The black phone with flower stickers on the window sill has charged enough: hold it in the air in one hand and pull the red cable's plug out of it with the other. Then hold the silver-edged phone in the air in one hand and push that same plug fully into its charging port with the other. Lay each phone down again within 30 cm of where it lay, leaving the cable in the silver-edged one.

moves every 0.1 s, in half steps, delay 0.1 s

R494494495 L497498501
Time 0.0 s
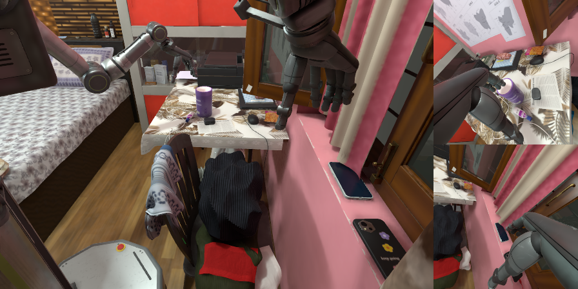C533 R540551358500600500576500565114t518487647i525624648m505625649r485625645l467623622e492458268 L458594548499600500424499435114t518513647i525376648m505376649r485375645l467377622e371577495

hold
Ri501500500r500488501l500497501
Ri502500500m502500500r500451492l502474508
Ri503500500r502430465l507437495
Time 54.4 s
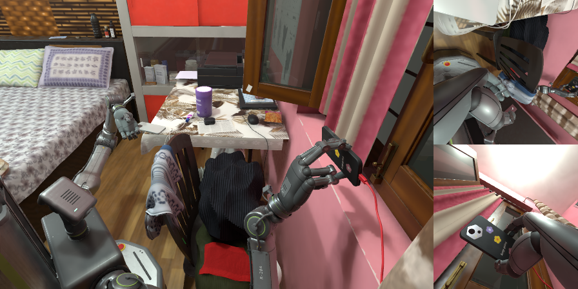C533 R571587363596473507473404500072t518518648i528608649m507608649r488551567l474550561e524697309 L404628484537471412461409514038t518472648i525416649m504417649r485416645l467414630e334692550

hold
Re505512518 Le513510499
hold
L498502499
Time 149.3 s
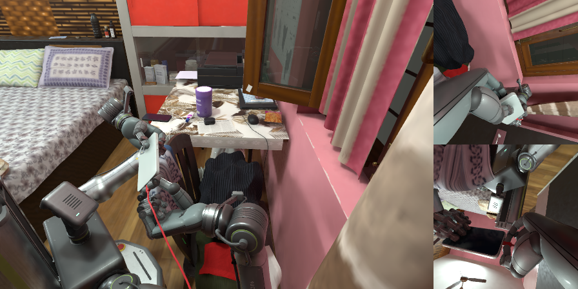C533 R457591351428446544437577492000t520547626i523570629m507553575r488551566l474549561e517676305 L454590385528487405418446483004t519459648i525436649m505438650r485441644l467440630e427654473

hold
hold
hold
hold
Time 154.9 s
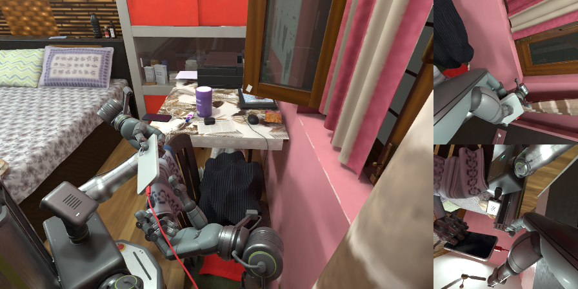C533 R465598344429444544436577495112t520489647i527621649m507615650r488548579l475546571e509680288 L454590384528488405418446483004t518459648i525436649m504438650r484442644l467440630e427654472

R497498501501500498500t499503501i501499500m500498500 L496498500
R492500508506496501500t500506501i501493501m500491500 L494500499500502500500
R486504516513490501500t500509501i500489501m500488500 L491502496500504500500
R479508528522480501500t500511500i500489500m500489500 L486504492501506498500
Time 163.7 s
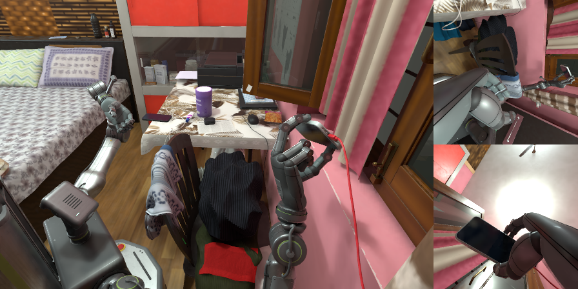C533 R553568363571440537430434527072t518511648i529601649m508601649r488551567l474550560e517689298 L404609462529487405435424490037t518472648i525416649m505417649r485416644l467414630e358671542

R524520511514506543500 L498562567479500517500
R524524504519508541500 L497560565478500519500
R528528497525508537500 L495554559478500521500
R530532492531510534500 L494550552479498523500
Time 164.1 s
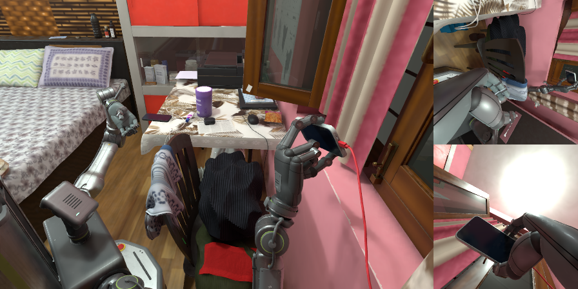C533 R558572364585457531449418524072t519511648i528601649m508600649r488551567l474550560e518689300 L405618473531480407442418499037t518472648i525416649m505417649r485416644l467414630e349683547

R535540489534510531500 L493544545479498523500
R539546491533510528500 L492540538479500523500
R541548492528510526500 L493532530482500520500
R537546495523510521500 L492526523486500518500
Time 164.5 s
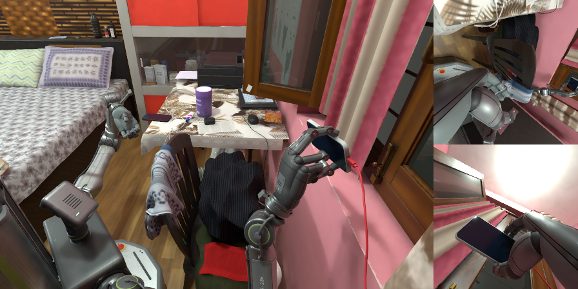C533 R564578362593468520466407511072t519511648i528601649m508600649r488551567l474550560e521692304 L404626481534473410453412508037t518472648i525416649m505417649r485416644l467414630e341691549

R526532496515508515500
hold
hold
hold
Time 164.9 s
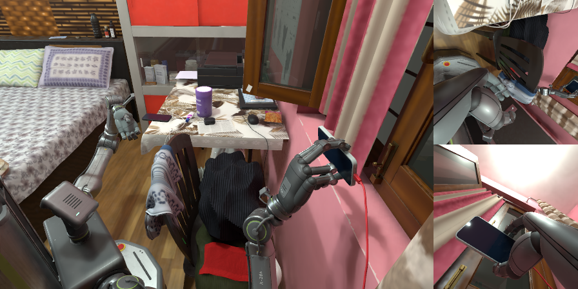C533 R570585361596476513475403502072t519511648i528601649m508600649r488551567l474550560e523696307 L404629484537470412460409514037t518472648i525416649m505417649r485416644l467414630e337694550

Rt502539493
hold
hold
hold
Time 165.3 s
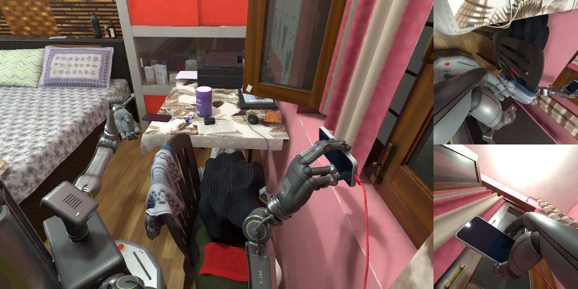C533 R570585361596476513476403502072t519511648i528601649m508600649r488551567l474550560e523696308 L404629484537470412461409514037t518472648i525416649m505417649r485416644l467414630e337694550

hold
hold
hold
hold
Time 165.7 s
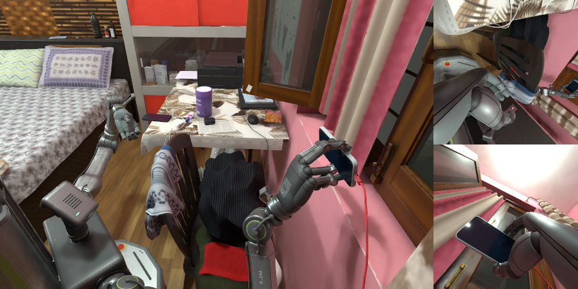C533 R570585361596476513476403502072t519511648i528601649m508600649r488551567l474550560e523696308 L404629484537470412460409514037t518472648i525416649m505417649r485416644l467414630e337694550

hold
hold
hold
hold
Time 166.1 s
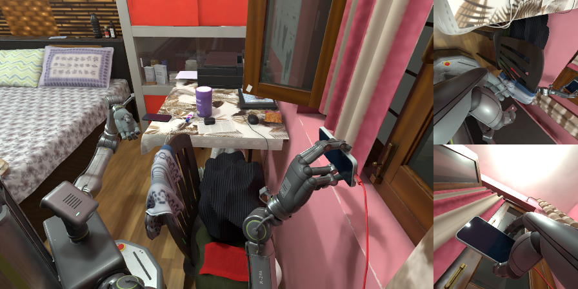C533 R570585361596476513476403502072t519511648i528601649m508600649r488551567l474550560e523696308 L404629484537470412460409514037t518472648i525416649m505417649r485416644l467414630e337694550

hold
hold
R498498499t501539492 L497500501
Re500500496 Le497502501
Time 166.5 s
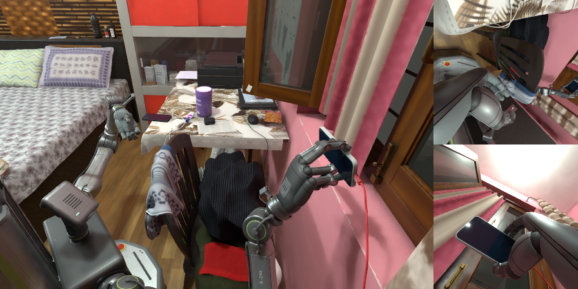C533 R570585361596476513476403502072t519511648i528601649m508600649r488551567l474550560e523696308 L404629484537470412460409514037t518472648i525416649m505417649r485416644l467414630e337694550

hold
Re497492488 L498500499e490498502
Re496490485 Le486498502
Re494486480 Le482494501
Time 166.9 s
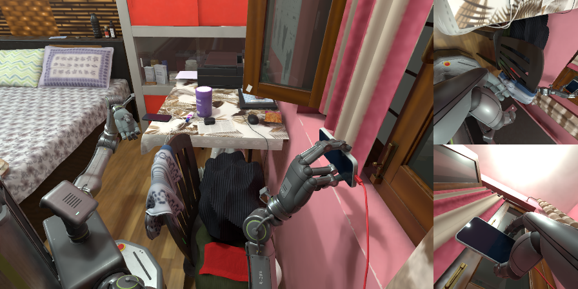C533 R570586361596476513476403502072t517511648i528601649m508600649r488551567l474550560e522695307 L404629484537470412460409514037t518472648i525416649m505417649r485416644l467414630e336694550

Rt504539493m499481496e493486477 Le479494502
Re492484474 Le479492502
Re491480472 Le476490500
Re488476468 Le473490501
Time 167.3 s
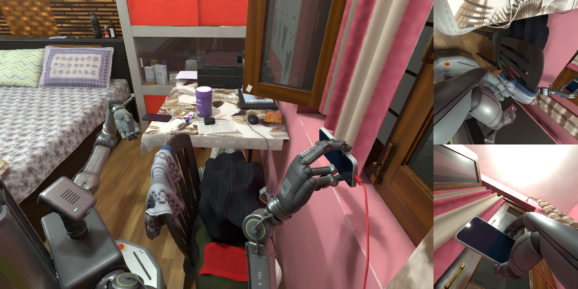C533 R570585361596476513475403502072t517511648i528601649m508600649r488551567l474550560e521693302 L404629484537470412460409514037t518472648i525416649m505417649r485416644l467414630e333693550

Re487472466 Le471488500
Re483470464 L498500499500500500500e470484500
R498498499e482466461 Le466484498
Re480462461 Le464480497
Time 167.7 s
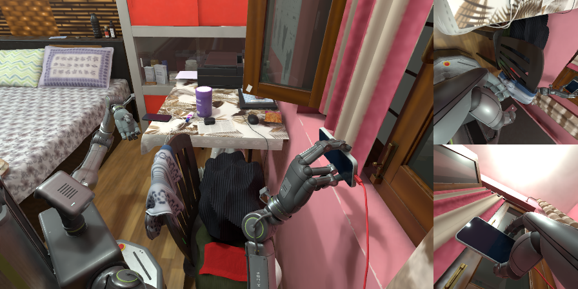C533 R570585361596476513475403502072t517511648i528601649m508600649r488551567l474550560e518688297 L404629484537470412460409514037t518472648i525416649m505417649r485416644l467414630e328690550

Re480458461 Le464478497
Re479454460 Le463476494
Re479452460 Le463474494
R498498499e478448462 Le463474494
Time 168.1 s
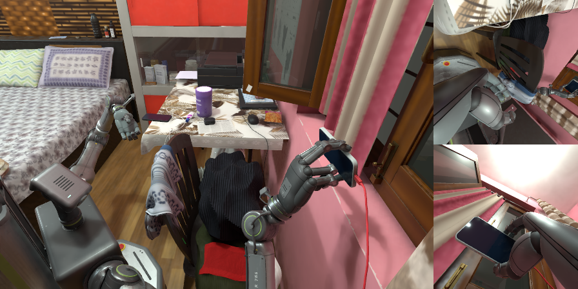C533 R570585361596476513475403502072t517511648i528601649m508600649r488551567l474550560e515681290 L404629484537470412460409514037t518472648i525416649m505417649r485416644l467414630e322686550

Re477446463 Le464472493
Rt505540493e478444466 Le464472493
Re479444469 Le465470491
Re480444471 Le467470492
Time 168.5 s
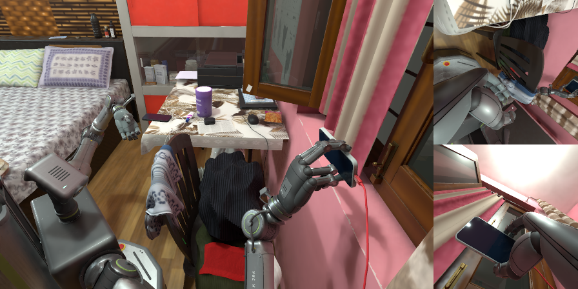C533 R570586361596476513475403502072t518511648i528601649m508600649r488551567l474550560e511672283 L404629484536470412460409515037t518472648i525416649m505417649r485416644l467414630e315681549

Re481444474 Le467470490
Re484446477 Le469470491
Re486448478 Le472470490
Re488450482 Le474472490
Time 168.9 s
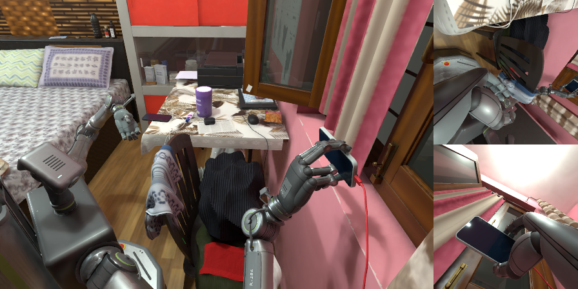C533 R570585361596476513475403502072t519511648i528601649m507600649r488551567l474550560e507662278 L404629484536470412460409515037t518472648i525416649m505417649r485416644l467414630e309676547

Re489454484 Le476472489
Re492458488 Le476472489
Re494462489 Le478474490
Re497466492 Le481474489
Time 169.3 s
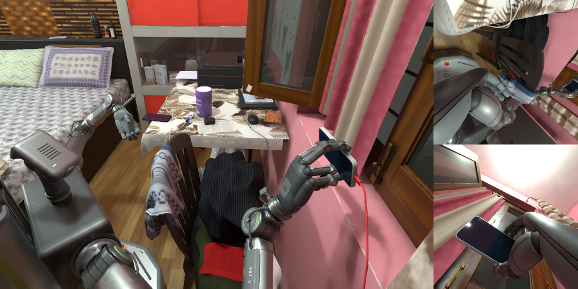C533 R570586362596476513475403502072t519511648i528601649m507600649r488551567l474550560e505654275 L404629484536470412460409515037t518472648i525416649m505417649r485416644l467414630e305671546

Rt502540492e497472492 Le483476490
R496496498e498478495 Le485478489
Re499484497 Le489482491
Re501488498 L496498498e491484491
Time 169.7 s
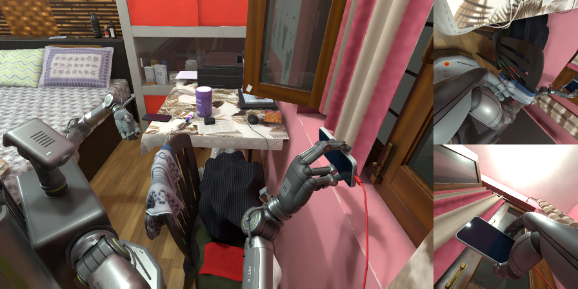C533 R570586362596476513475403502072t518511648i528601649m507600649r488551567l474550560e503648273 L404629484536470412460409515037t518472648i525416649m505417649r485416644l467414630e301667544

Re500492500 Le492488492
R498496499e502494501 Le494488493
Re502498501 Le497492492
Re501500503 Le496492494
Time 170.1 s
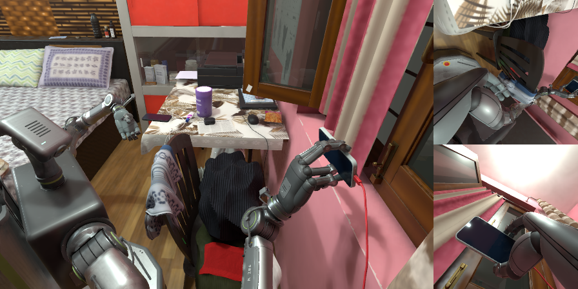C533 R570586362596476513475403502072t518511648i528601649m507600649r488551567l474550560e503645272 L404629484536470412460409514037t518472648i525416649m505417649r485416644l467414630e299664542

Re501502503 Le498494495
hold
R498494499e501502503 L497496501e500498496
hold
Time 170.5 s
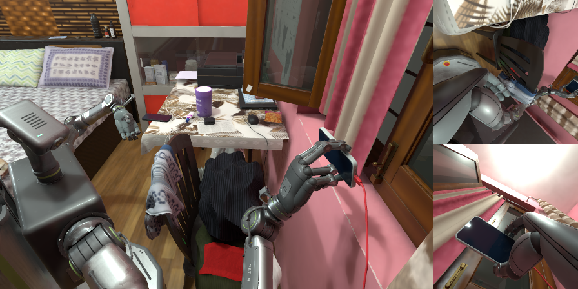C533 R570586361596476513476403502072t518511648i528601649m507600649r488551567l474550560e503644272 L404629484537470412460409514037t518472648i525416649m505417649r485416644l467414630e298663541

hold
hold
hold
hold
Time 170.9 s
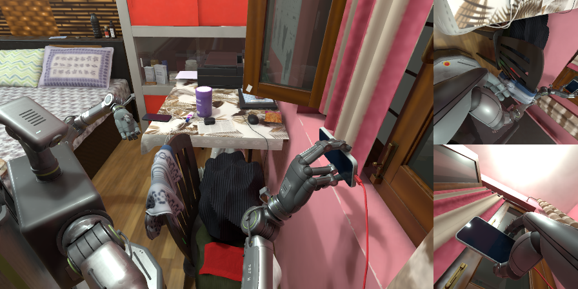C533 R570585362596476513476403502072t518511648i528601649m507600649r488551567l474550560e503644272 L404629484537470412460409514037t518472648i525416649m505417649r485416644l467414630e298662541

L496498498
R496496498
hold
Re501504503 Le503504499
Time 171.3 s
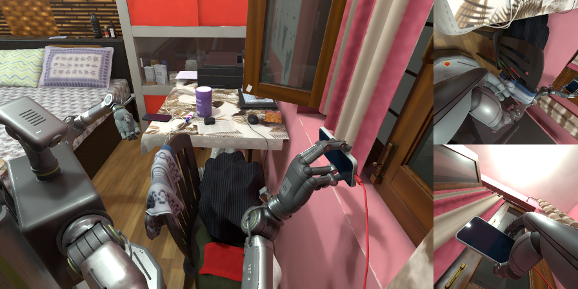C533 R570585362596476513476403502072t518511648i528601649m507600649r488551567l474550560e503644272 L404629484537470412460409514037t518472648i525416649m505417649r485416644l467414630e298662541

Re499504502 Le503504497
Re499504502 Le502502495
L498500499
R498498499e499506502 Le501502494
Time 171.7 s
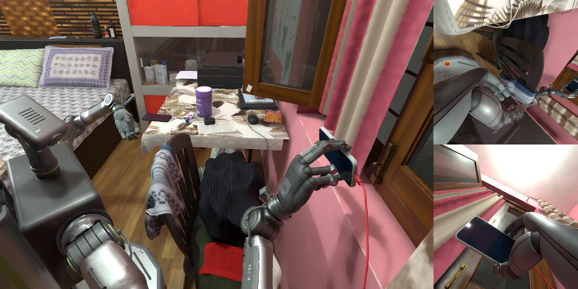C533 R570585361596476513476403502072t518511648i528601649m507600649r488551567l474550560e503644272 L404629484537470412460409514037t518472648i525416649m505417649r485416644l467414630e298662540

Re498508504 Le501500492
Re498508504 Le500498491
Re498508505 Le499500488
Re496508505 Le500500489
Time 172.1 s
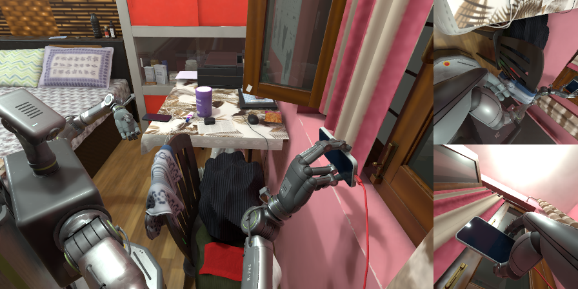C533 R570585361596476513475403502072t518511648i528601649m507600649r488551567l474550560e502644272 L404629484537470412460409514037t518472648i525416649m505417649r485416644l467414630e297661539

Re496508505 Le499498487
Re493508506 Le500500485
Re491510505 Le499500482
Re489510506 Le500500480
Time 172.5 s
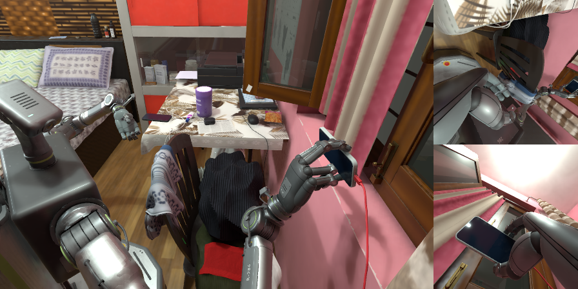C533 R570585362596476513475403502072t518511648i528601649m507600649r488551567l474550560e502644273 L404629484536470412460409515037t518472648i525416649m505417649r485416644l467414630e297661537

Re488510508 Le501500478
Re487508510 Le500500476
Re485510509 Le501500474
Re483508510 Le503500473
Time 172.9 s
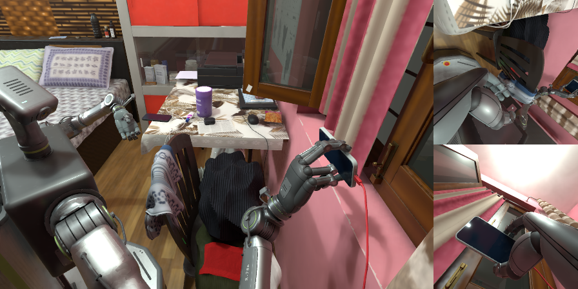C533 R570585362596476513475403502072t518511648i528601649m507600649r488551567l474550560e500645274 L404629484536470412460409515037t518472648i525416649m505417649r485416644l467414630e296660534

Re481508509 Le501498472
Re480506511 Le502498470
Re480506511 Le503496469
Re477506512 Le503496469
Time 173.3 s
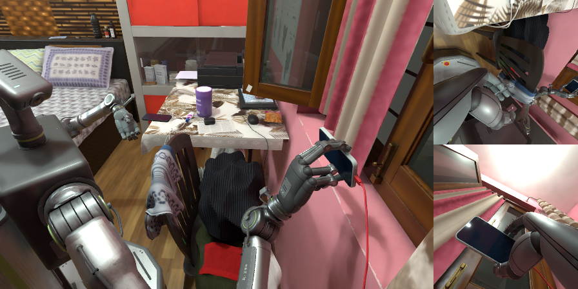C533 R570585362596476513475403502072t518511648i528601649m507600649r488551567l474550560e497646275 L404629484536470412460409515037t518472648i525416649m505417649r485416644l467414630e296659529

Re477504512 Le504496467
Re476502514 Le504494467
Re473502512 Le504494467
Re473500512 Le507494466
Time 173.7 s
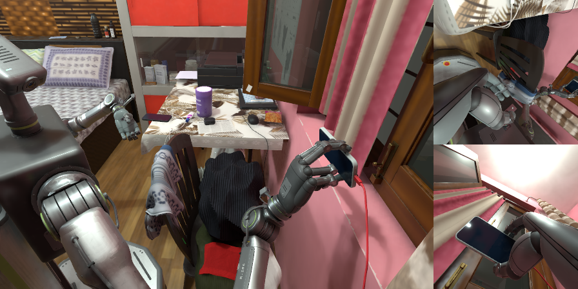C533 R570586361596476513475403502072t518511648i528601649m507600649r488551567l474550560e493646276 L404629484537470412460409514037t518472648i525416649m505417649r485416644l467414630e296659524

Re474498515 Le505490465
Re472496514 Le507490466
Re472496514 Le505488465
Re472494514 Le505486465
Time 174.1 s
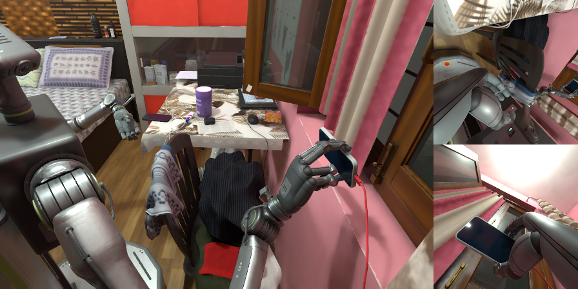C533 R570586362596476513475403502072t518511648i528601649m507600649r488551567l474550560e489646278 L404629484537470412460409515037t518472648i525416649m505417649r485416644l467414630e296657518

Re471492516 L497498501e506486463
Re471490516 Le506484463
Re469490515 Le507482464
Re471488516 Le507482464
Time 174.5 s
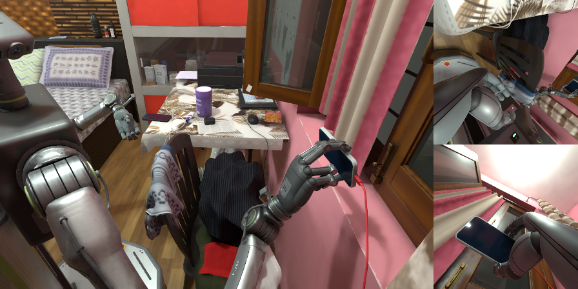C533 R570586362596476513475403502072t518511648i528601649m507600649r488551567l474550560e484645280 L404629484536470412460409515037t518472648i525416649m505417649r485416644l467414630e297655513

R496496498e471486516 L498498499e507480464
Re474484515 Le507480464
Re476486514 Le507482470
Re481486513 Le507484475
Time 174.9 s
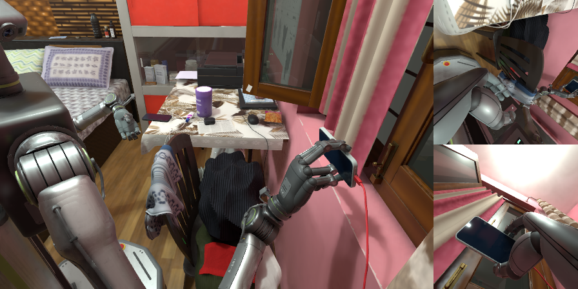C533 R570586361596476513475403502072t518511648i528601649m507600649r488551567l474550560e480642283 L404629484536470412460409515037t518472648i525416649m505417649r485416644l467414630e297652507

Re484488512 Le505484478
Re486488511 L498496499e506486481
Le505488485
hold
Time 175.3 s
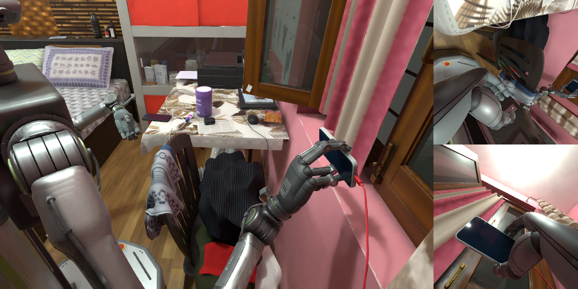C533 R570586361596476513475403502072t518511648i528601649m507600649r488551567l474550560e476640284 L404629484537470412461409515037t518472648i525416649m505417649r485416644l467414630e298649503

R498494499e495492506 Le504492491
Re495494506
hold
hold
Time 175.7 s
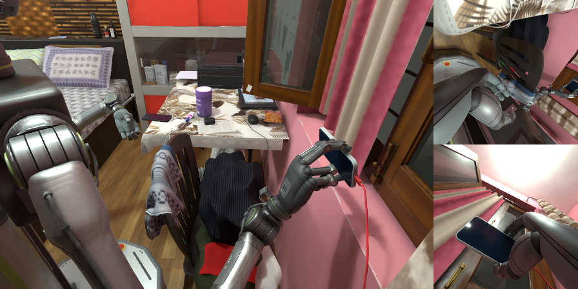C533 R570585361596476513475403502072t518511648i528601649m507600649r488551567l474550560e475639285 L404629484537470412461409514037t518472648i525416649m505417649r485416644l467414630e298648501

hold
hold
R507500494501498507500 L485504513499498502500
R516506489502498516500 L474510530498494504500
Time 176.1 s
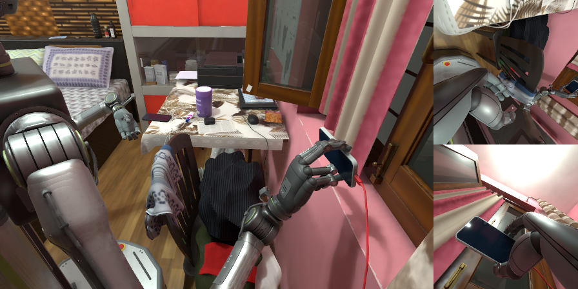C533 R570585361596476513476403502072t518511648i528601649m507600649r488551567l474550560e475639285 L404629484537470412461409514037t518472648i525416649m505417649r485416644l467414630e299647500

R524514480502498529500 L457516551498490505500
R529518474503498538500 L445520565497488507500
R529522469502498545500 L437520577497486507500
R527524468501498547500 L433520582497486507500
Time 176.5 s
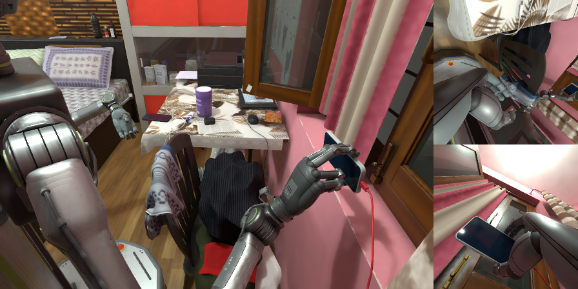C533 R574588359598488514488401501072t518511648i528601649m507600649r488551567l474550560e476635281 L399631491541470414462408514037t518472648i525416649m505417649r485416644l467414630e291642503

R523524469500500548500 L432518584497486507500
R520522470499500548500 L434520584499486508500
R515518472498502549500 L438524584498484510500
R512514477496504549500 L442530586498480510500
